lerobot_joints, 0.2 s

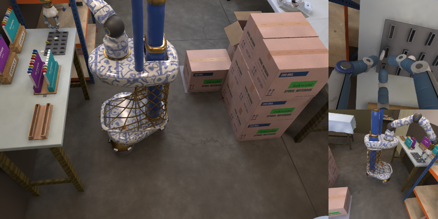R joints 45 53 5 75 -6 52 -109, 478 -380 821, -1 0 -100, 33 94 0, 20, tips 0 -18 147, 16 9 147, -15 9 147. Torso joints 513. Base. Camera -14 1177 1915, -12 -58 -80, -99 13 6
{"j1.pos": 45.4, "j2.pos": 53.3, "j3.pos": 5.5, "j4.pos": 75.3, "j5.pos": -6.0, "j6.pos": 52.1, "j7.pos": -109.0, "grip.pos": 14, "thumb_x.pos": 0.0, "thumb_y.pos": -18.1, "thumb_z.pos": 146.7, "index_x.pos": 15.5, "index_y.pos": 8.8, "index_z.pos": 146.5, "middle_x.pos": -15.5, "middle_y.pos": 8.9, "middle_z.pos": 146.7, "t1.pos": 512.7, "forward.pos": 0.0, "left.pos": 0.0, "turn_left.pos": 0.0}

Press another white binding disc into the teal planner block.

{"j1.pos": 45.6, "j2.pos": 53.7, "j3.pos": 5.9, "j4.pos": 75.3, "j5.pos": -6.4, "j6.pos": 51.8, "j7.pos": -110.5, "grip.pos": 14, "thumb_x.pos": 0.0, "thumb_y.pos": -18.2, "thumb_z.pos": 146.7, "index_x.pos": 15.7, "index_y.pos": 9.1, "index_z.pos": 146.8, "middle_x.pos": -15.6, "middle_y.pos": 8.9, "middle_z.pos": 146.7, "t1.pos": 512.6, "forward.pos": 0.1, "left.pos": 0.0, "turn_left.pos": 0.0}
